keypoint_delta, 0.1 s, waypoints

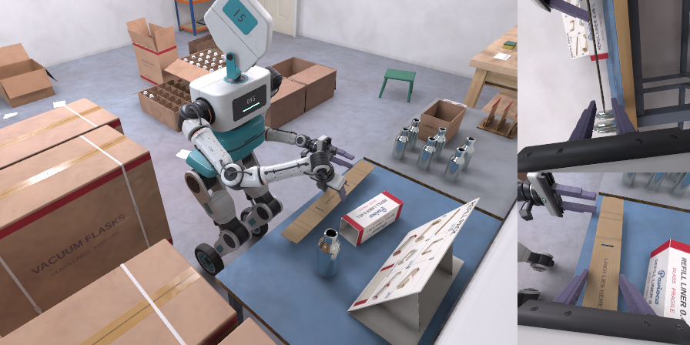R 275 909 1027, 34 86 38, 75 0 -67, 73. L 387 925 1254, 74 0 -67, 0 100 0, 36. Base. Camera 968, -1 61 79, 100 2 0

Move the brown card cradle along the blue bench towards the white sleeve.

R499500500507501493493501506 L500499500500501500500501500 B500500500
